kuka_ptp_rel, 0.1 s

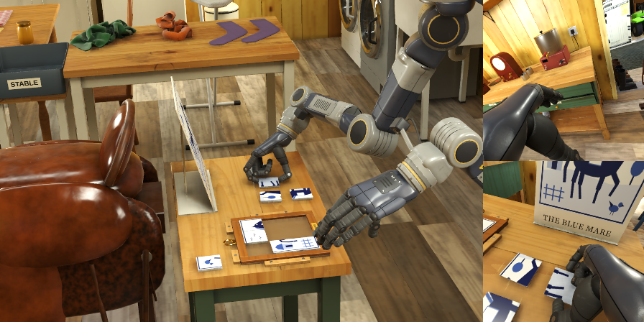R joints 34 30 57 66 19 -90 -58, 373 -512 5, 15 43 -89, 94 -33 0, 32, tips 15 14 109, 16 79 109, 6 43 74, -10 40 66, -21 39 59. L joints 0 15 -1 120 6 -79 15, 511 149 235, 30 -26 -92, -95 -13 -28, 96, tips 15 12 123, 21 -106 124, 4 -106 125, -13 -107 122, -28 -104 102. Torso joints 689. Base. Camera 1104 1203 931, -33 -85 -42, -93 38 -4

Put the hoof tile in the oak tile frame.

R: PTP_REL {A1 -0.20, A2 -0.10, A3 0.03, A4 -0.11, A5 0.08, A6 0.26, A7 0.03}
R: GRIP(27.8)
R: SET_thumb({thumb_x 1.0, thumb_y 1.4, thumb_z -0.9})
R: SET_index({index_x 0.6, index_y -2.4, index_z -0.5})
